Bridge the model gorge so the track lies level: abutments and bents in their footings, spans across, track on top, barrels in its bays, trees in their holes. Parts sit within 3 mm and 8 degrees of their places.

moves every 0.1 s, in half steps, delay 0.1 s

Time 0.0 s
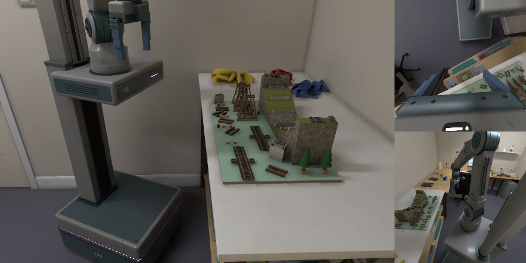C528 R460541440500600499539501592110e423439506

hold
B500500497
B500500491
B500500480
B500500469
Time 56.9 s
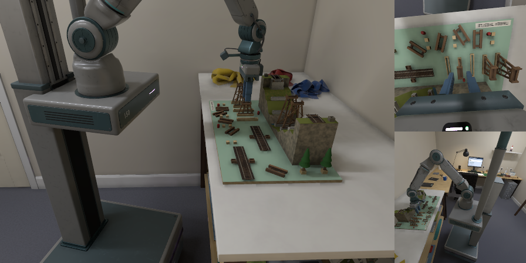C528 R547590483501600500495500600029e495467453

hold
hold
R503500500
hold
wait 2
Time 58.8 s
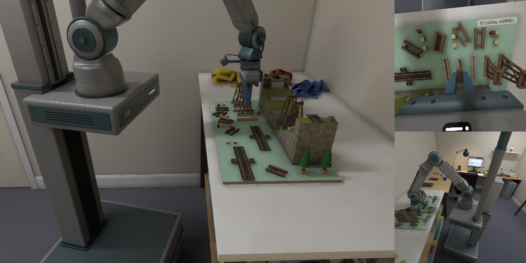C528 R547596483501600500495500600014e498470454

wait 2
R500490500
R500476500
R502446499
R507420499
R530404499
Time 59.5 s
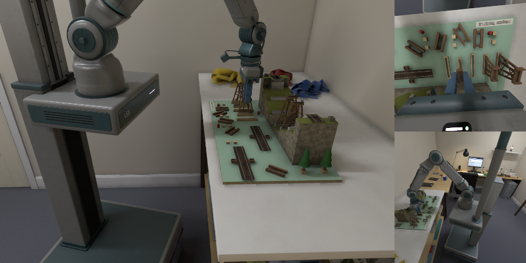C528 R547588483501600500495500600014e493465453

R556408499
R590440497
R610478493e553554493
R607508493
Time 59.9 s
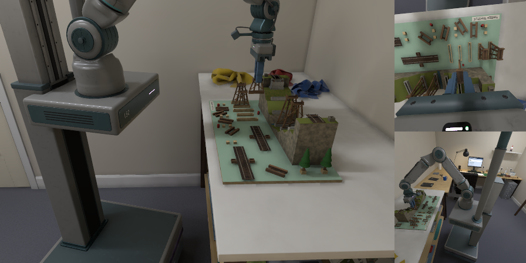C528 R561572482501600500495500600014e495468451

R587518494
R552512497
R523506500
R506500498
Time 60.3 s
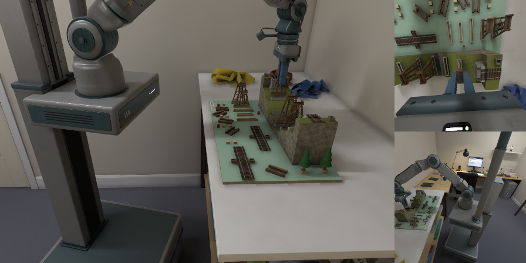C528 R576575481501600500495500600014e503477452

hold
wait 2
R500502500500500500496
R500504500500500500509
R500510500
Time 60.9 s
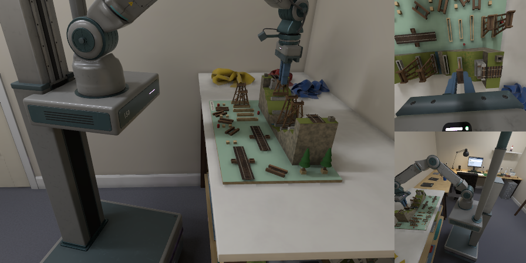C528 R576575481501600500495500600014e503477452

R499516498
R499518498
R500516500500500500509
R500510500
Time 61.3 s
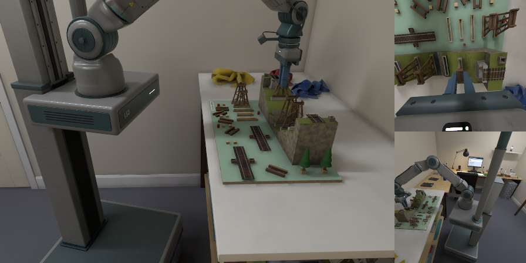C528 R576578481501600500495500600014e504478452

hold
hold
R500500500500500500515
R500500500500500500504
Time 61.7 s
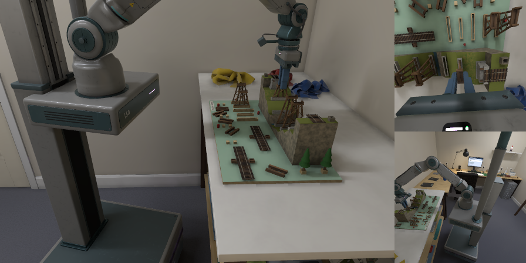C528 R576579481501600500495501600028e504478452

R500500500500500500497
hold
R500500500500500500497
hold
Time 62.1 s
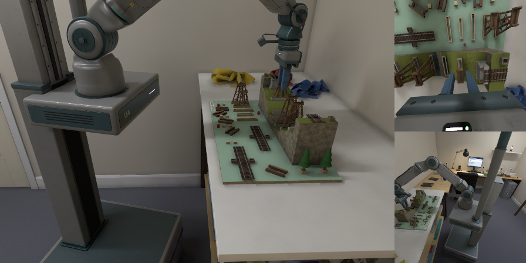C528 R576579481501600500495501600024e504478452

R500500500500500500497
hold
R500500500500500500497
hold
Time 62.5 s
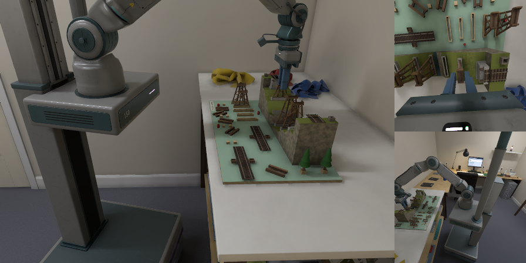C528 R576579481501600499495501600017e504479452

hold
R500498500500500500515
hold
hold
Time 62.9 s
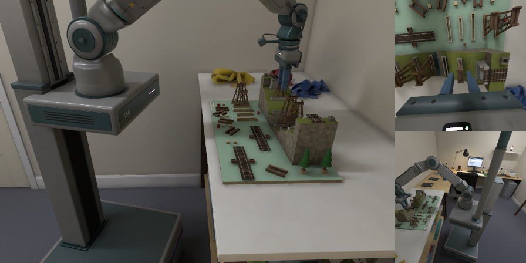C528 R576579481501600499495501600032e504479452

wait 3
R497494500
R497484500
R489468512
R473452530
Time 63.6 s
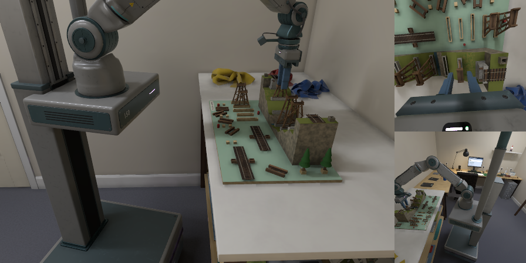C528 R576577481501600499495501600032e503477452

R450454556500500500497
R428474576
R415498589
R409516591
